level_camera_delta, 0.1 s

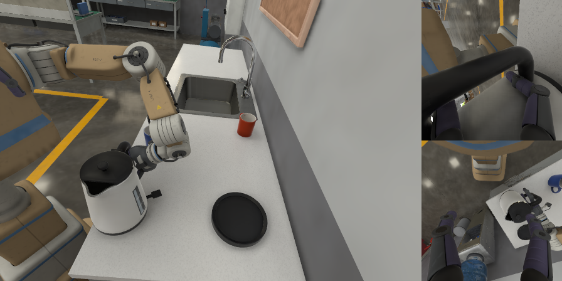R -363 193 267, 0 100 0, 56 0 83, 126, tips 0 -74 146, 0 74 147. L -251 507 419, -84 54 -3, 54 84 -7, 62, tips 0 34 145, 0 -44 147. Camera 1527, 6 64 76, 100 -10 0

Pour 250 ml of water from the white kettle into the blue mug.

R500500500500500500500 L495489496500489499564t500543494i500479494
